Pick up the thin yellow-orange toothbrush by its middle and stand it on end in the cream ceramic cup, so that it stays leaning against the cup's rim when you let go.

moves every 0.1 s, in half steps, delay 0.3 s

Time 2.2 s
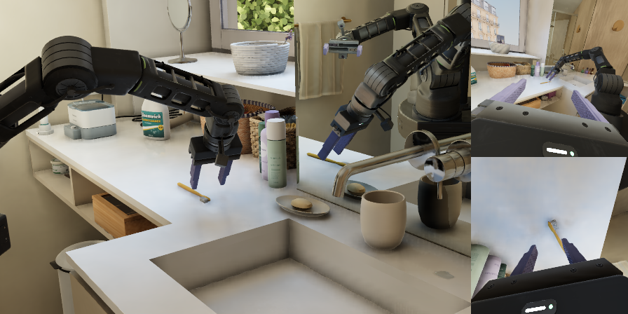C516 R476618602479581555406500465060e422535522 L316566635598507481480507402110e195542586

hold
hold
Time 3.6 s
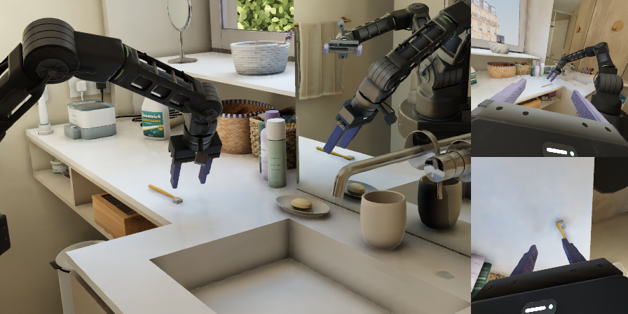C516 R463617601478581554408500462060e416527520 L316566634598507481480507402110e195542586

R480504501
hold
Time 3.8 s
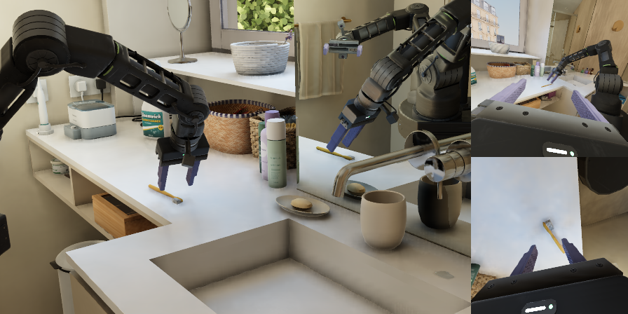C516 R455618601477581554408500460060e412524519 L316566634598507481480507402110e195542586

hold
hold
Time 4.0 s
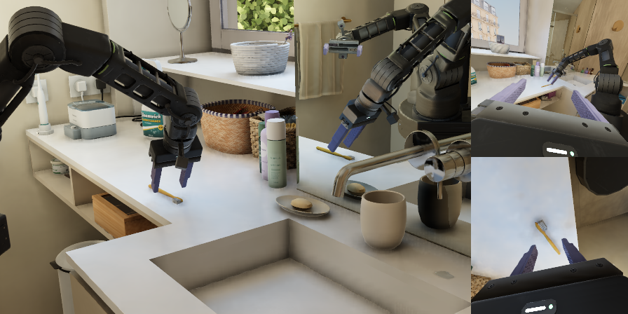C516 R452619601476581553409500459060e411522519 L316566634598507481480507402110e195542586

hold
R495512509500500500460
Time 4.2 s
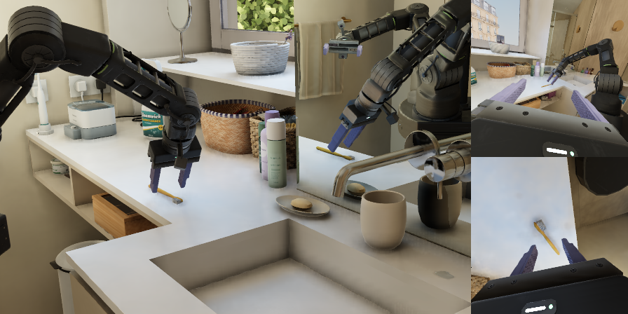C516 R452619601476581553409500459060e410522519 L316566634598507481480507402110e195542586

R494524516500500500460
R494522516500500500460
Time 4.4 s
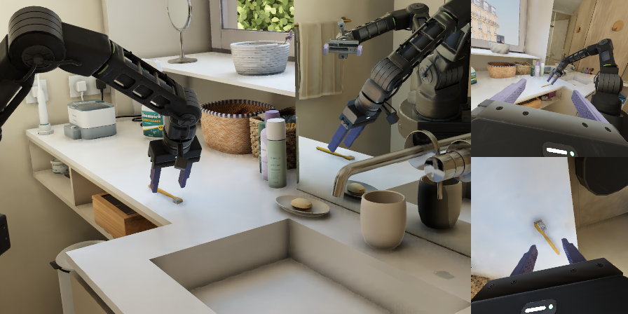C516 R452619601476581553409500459060e411522519 L316566634598507481480507402110e195542586

R496514510
R499508504
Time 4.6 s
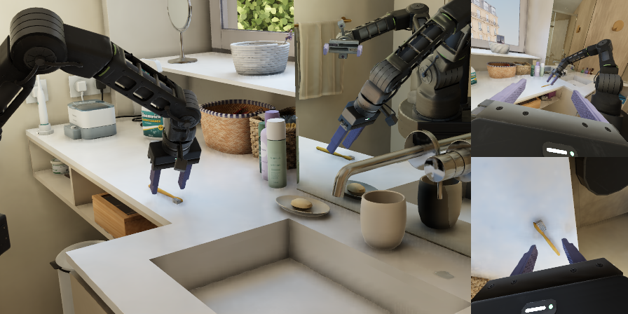C516 R451621603476581553409500459060e411523519 L316566634598507481480507402110e195542586

hold
R499498499500500500460
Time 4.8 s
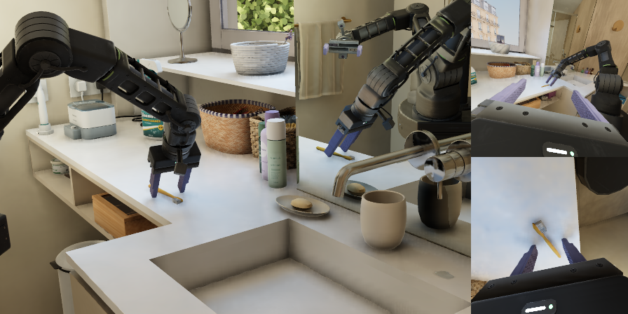C516 R451623604476581553409500459060e413524520 L316566634598507481480507402110e195542586

R499498499500500500460
R499498499500500500463
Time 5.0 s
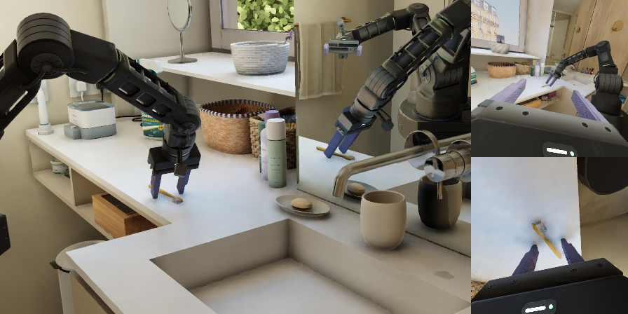C516 R451624605476581553409500459051e414525520 L316566634598507481480507402110e195542586

hold
hold
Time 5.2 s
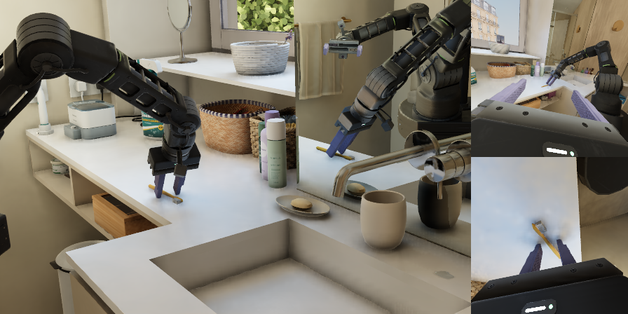C516 R451624605476581553409500459032e414525520 L316566634598507481480507402110e195542586

hold
R500500500
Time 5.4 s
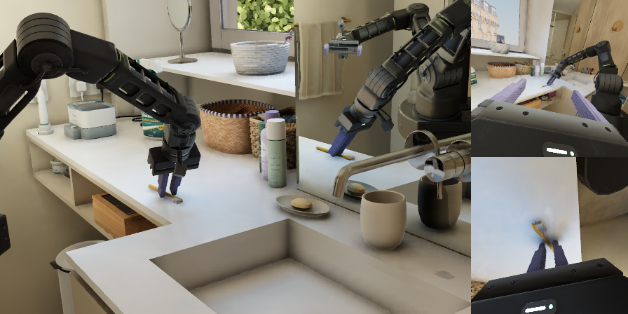C516 R451624604476581553409500459014e414525520 L316566634598507481480507402110e195542586

hold
hold
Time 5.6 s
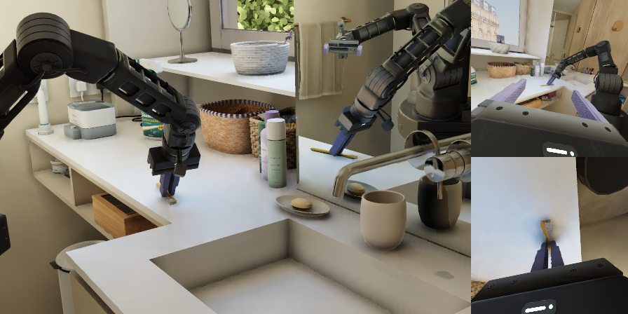C516 R451624604476581553409500459009e414525520 L316566634598507481480507402110e195542586

R503474497500498497500
R510448493498498493500
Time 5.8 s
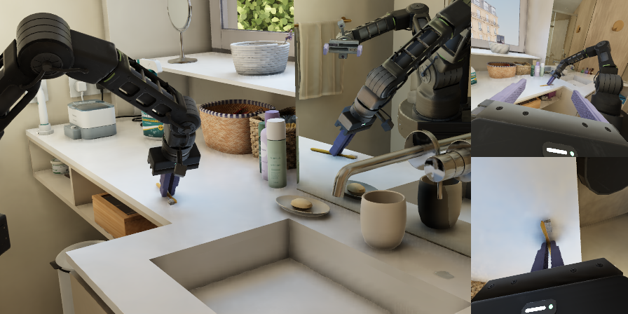C516 R451624605476581553409500459009e414525520 L316566634598507481480507402110e195542586

R525430482496494483500
R541422473495490470500e443442529
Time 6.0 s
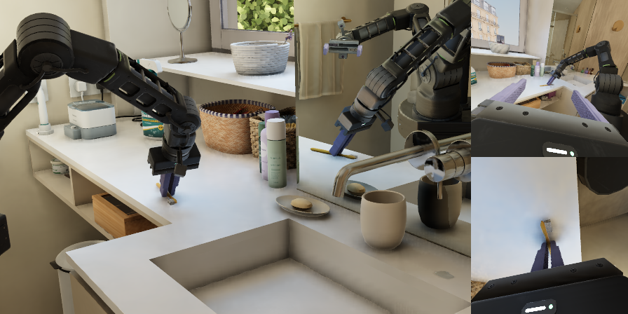C516 R451623604476581553409500458009e414525520 L316566634598507481480507402110e195542586

R552428464491486462500
R561440461490484458500
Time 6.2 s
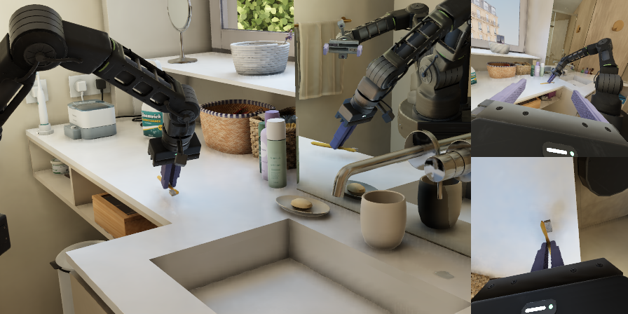C516 R453616603479583552410504457009e410521521 L316566634598507481480507402110e195542586

R568448456487484455500
R570454453484484455500
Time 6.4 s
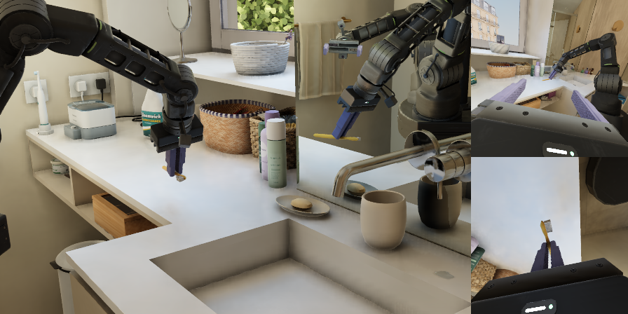C516 R458608600488586549413514453009e404515524 L316566634598507481480507402110e195542586

R572456452481482458500
R577454452477480460500
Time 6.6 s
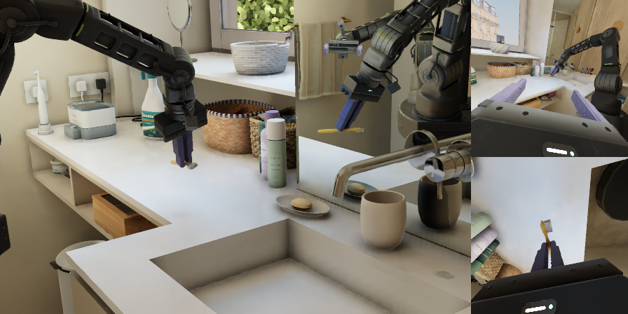C516 R466601595500589545419526447009e398509528 L316566634598507481480507402110e195542586

R579458450473480461500
R581460450470480462500
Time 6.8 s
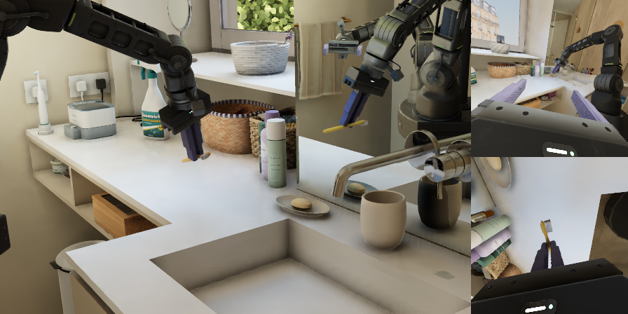C516 R473597590512591539428535440009e394507529 L316566635598507481480507402110e195542586

R584462447466480466500
R583464446465480470500
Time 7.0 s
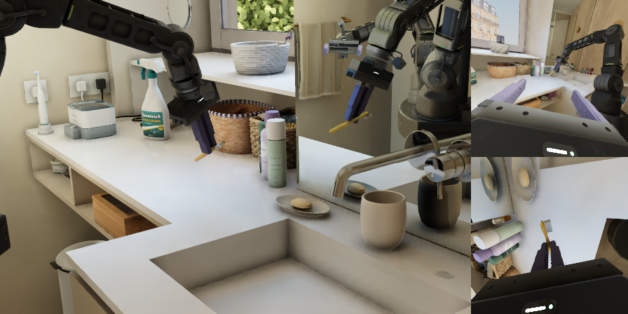C516 R482592585523592532439539431009e393506529 L316566634598507481480507402110e195542586

R584464447462480473500
R587464444459480476500
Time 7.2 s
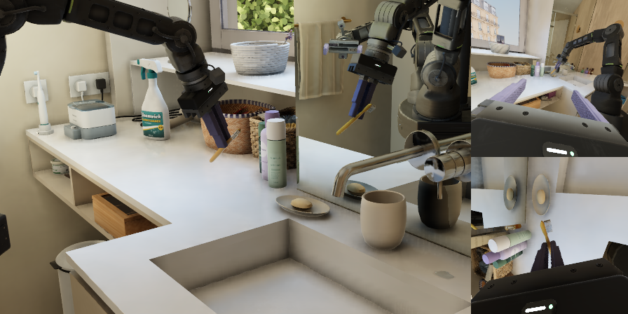C516 R491587579533591523451538422009e392506530 L316566634598507481480507402110e195542586

R588468445457480479500
R590472444457480482500
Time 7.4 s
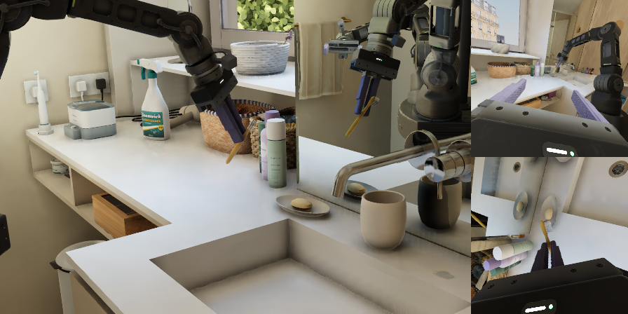C516 R500583573542590514461531413009e393505537 L316566634598507481480507402110e195542586

R591474442455480483500
R590476441456480486500
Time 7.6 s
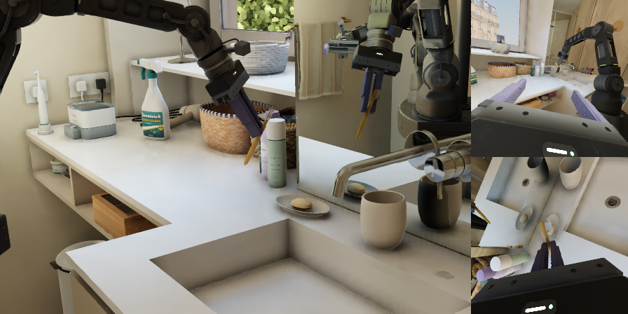C516 R510579567548588503470519406009e394506550 L316566635598507481480507402110e195542586

R590480441457482488500
R591484440459482489500
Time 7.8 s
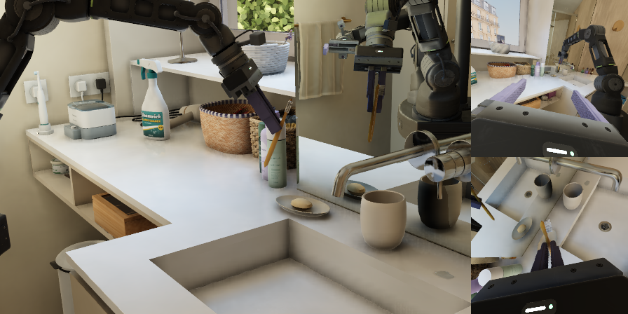C516 R520577561554584492479504402009e398510558 L316566635598507481480507402110e195542586

R588492440461482489500
R580496443467484489500
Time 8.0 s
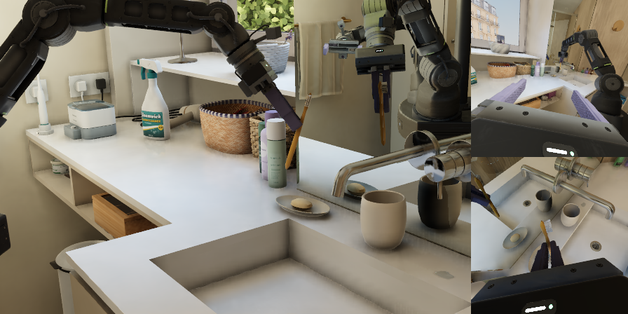C516 R530574554558580482486488402009e405516563 L316566635598507481480507402110e195542586

R563500455476486491500
R545502466484490494500
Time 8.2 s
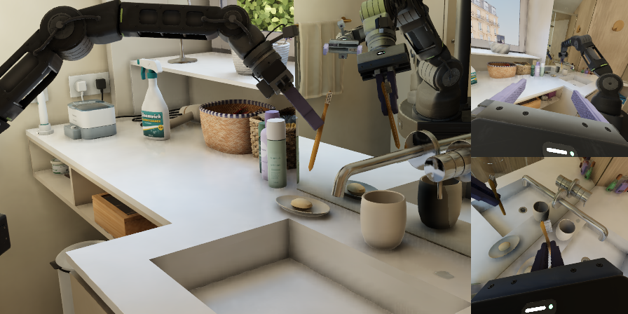C516 R540573548562574474492473404009e412523565 L316566635598507481480507402110e195542586

R523500481491496495500
R505496494498498496500
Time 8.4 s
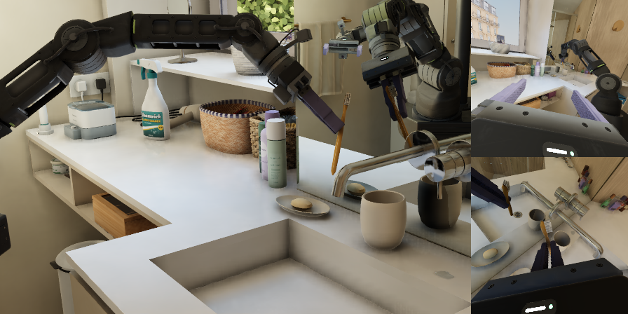C516 R549574542566569469497462408009e418530564 L316566635598507481480507402110e195542586

hold
hold
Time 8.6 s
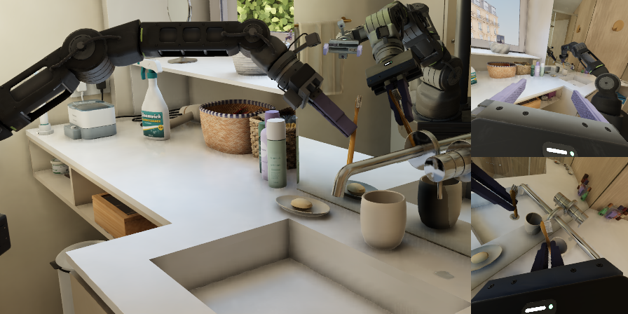C516 R553575539568566468499457410009e422534562 L316566634598507481480507402110e195542586

hold
hold
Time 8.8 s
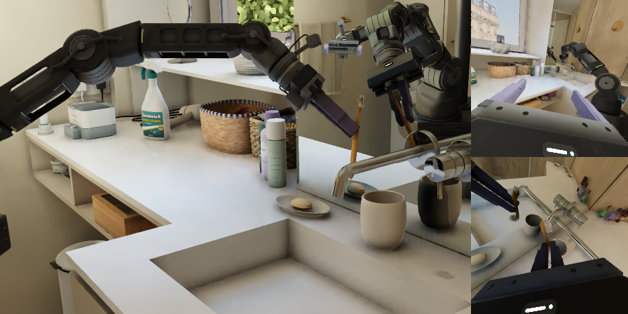C516 R554574539569565468499457410009e422535562 L316566635598507481480507402110e195542586

R499496499
hold
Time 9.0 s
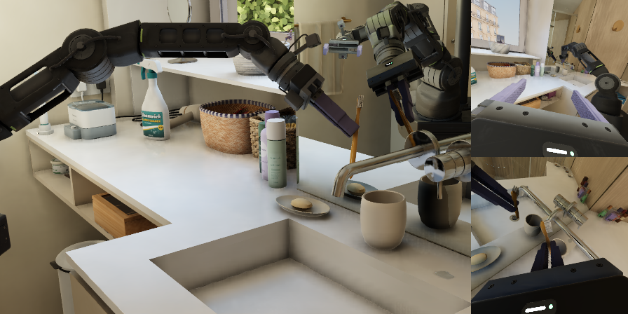C516 R553574539569565468499457410009e422534562 L316566635598507481480507402110e195542586

R499496499
hold
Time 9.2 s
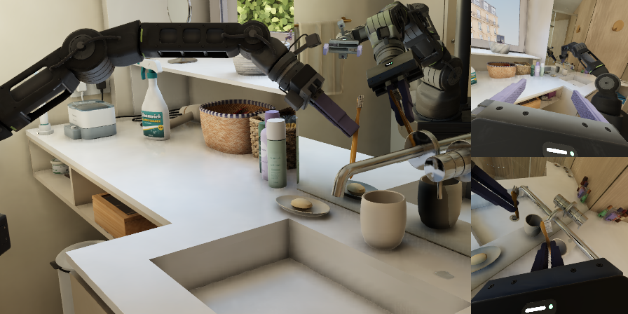C516 R553574539569565468499457410009e422534562 L316566635598507481480507402110e195542586

hold
hold
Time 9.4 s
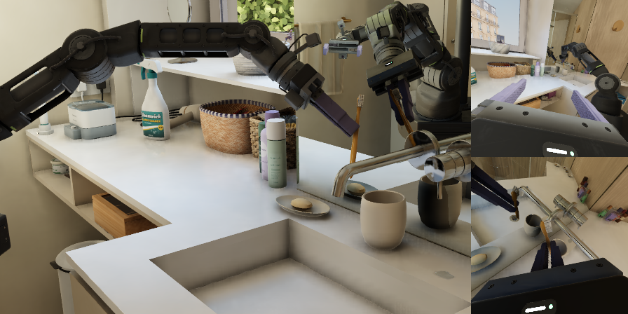C516 R554574539569565468499457410009e422534562 L316566635598507481480507402110e195542586

R516504488498496496500
R537512474497490494500
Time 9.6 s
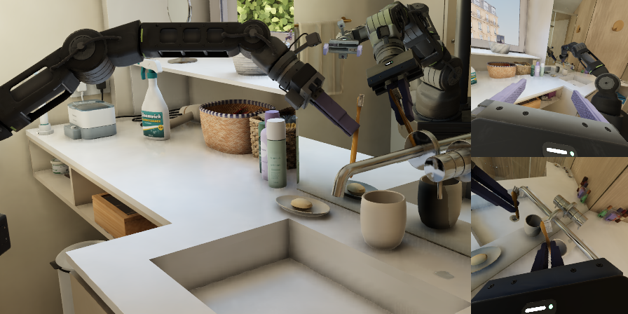C516 R554574539569565468499457410009e422535562 L316566635598507481480507402110e195542586

R547532464500488492500
R545550460507488490500
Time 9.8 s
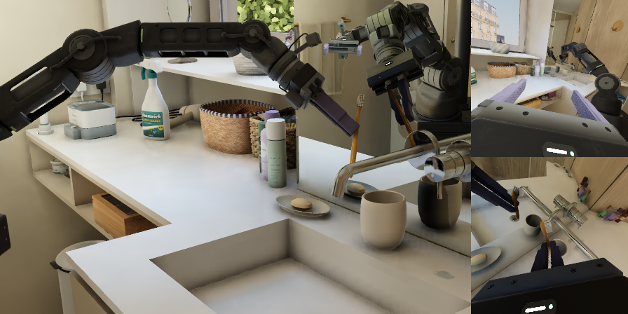C516 R554574539569565469499457410009e422535562 L316566635598507481480507402110e195542586

R531564461511490494500
R514568461514492497500
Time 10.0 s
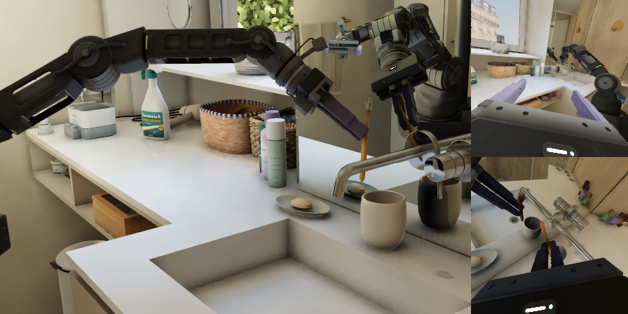C516 R559576535572563471502456410009e425538559 L316566635598507481480507402110e195542586

R503562467514494497500
R499548472513498498500
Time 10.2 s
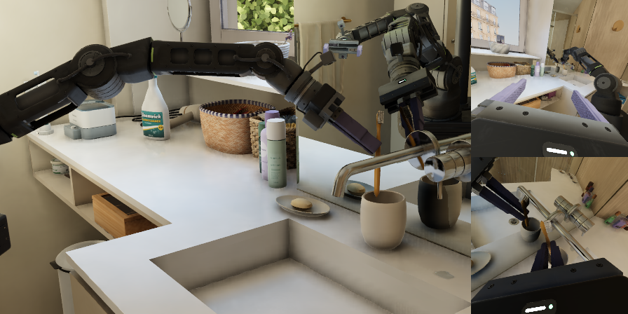C516 R564583531575561475504459409009e428542555 L316566635598507481480507402110e195542586

R496536478508498500500
R498528482506498500500
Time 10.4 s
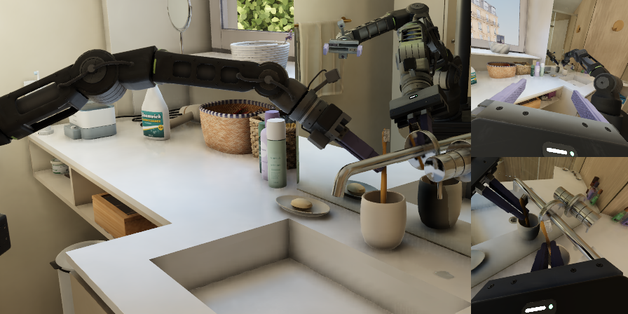C516 R565591527576562481506463407009e429544551 L316566634598507481480507402110e195542586

R498520485506500500500
R497516486
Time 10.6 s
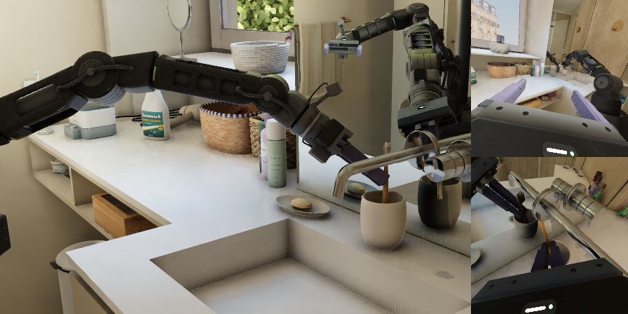C516 R565596524577562484507467406009e430544548 L316566634598507481480507402110e195542586

R495510493503498500500
hold
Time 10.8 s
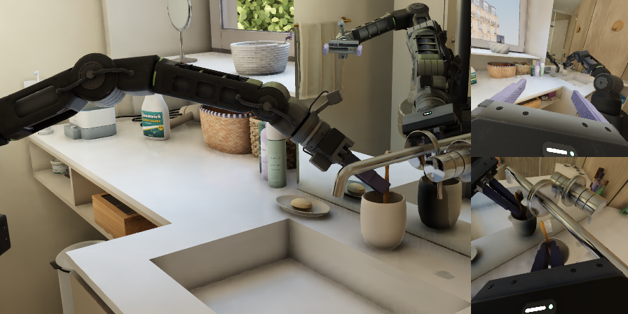C516 R565599522577563485507469405009e430545546 L316566634598507481480507402110e195542586

hold
hold
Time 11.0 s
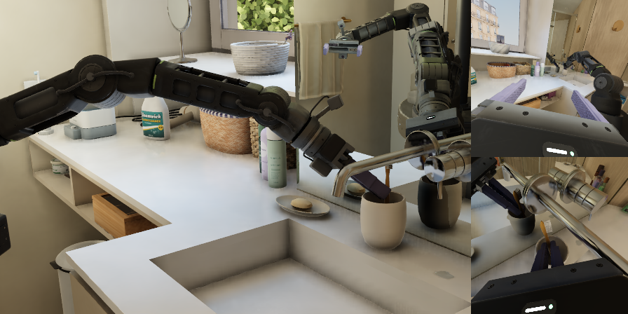C516 R565601521577563486507470405009e430545545 L316566634598507481480507402110e195542586

R499496499500500500510
R499496499500500500507
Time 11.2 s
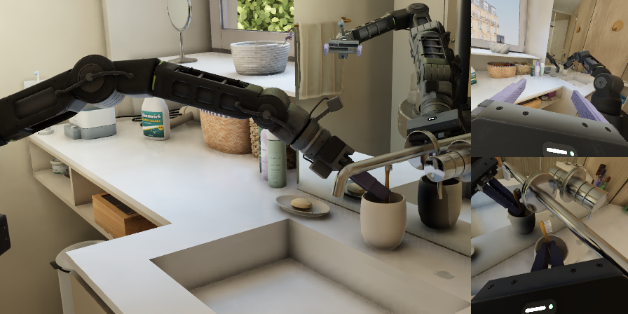C516 R565602521577563487508471405009e430545544 L316566634598507481480507402110e195542586

hold
hold
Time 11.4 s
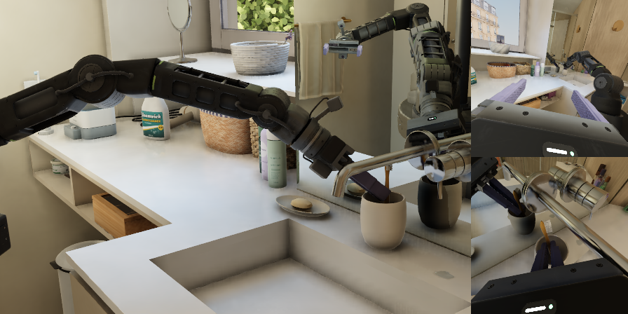C516 R565601521577563487508471405009e430545544 L316566634598507481480507402110e195542586

hold
hold
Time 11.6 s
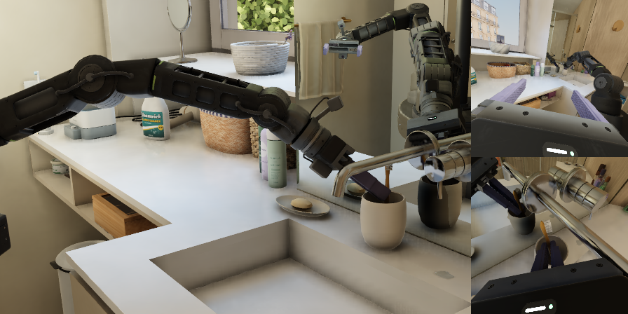C516 R565601521577563487508471405009e430545544 L316566634598507481480507402110e195542586

hold
hold
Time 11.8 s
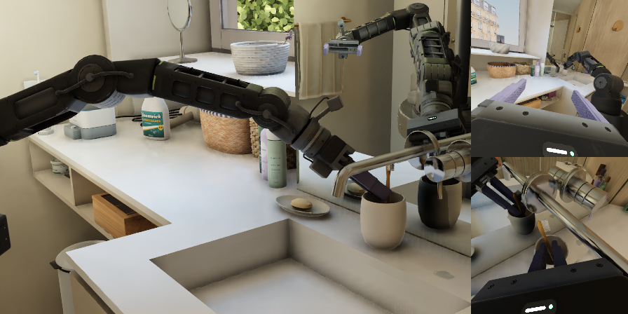C516 R565601521577563487508471405016e430545544 L316566634598507481480507402110e195542586

hold
hold
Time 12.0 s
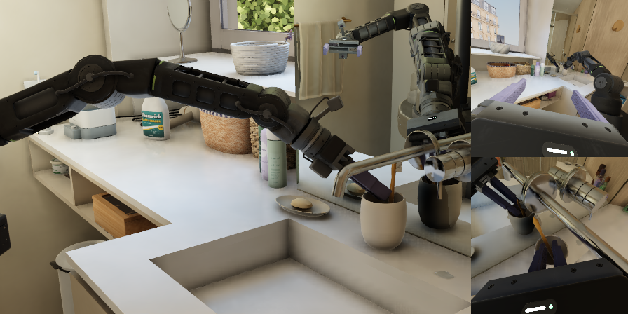C516 R565601521577563487508471405016e430545544 L316566634598507481480507402110e195542586

R497500500
hold
